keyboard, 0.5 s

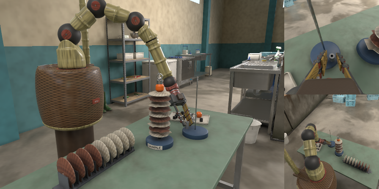R 245 425 1082, 28 71 -65, -92 -1 -40, 34. Base. Camera 490, 0 24 97, 100 2 0

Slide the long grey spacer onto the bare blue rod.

> x25
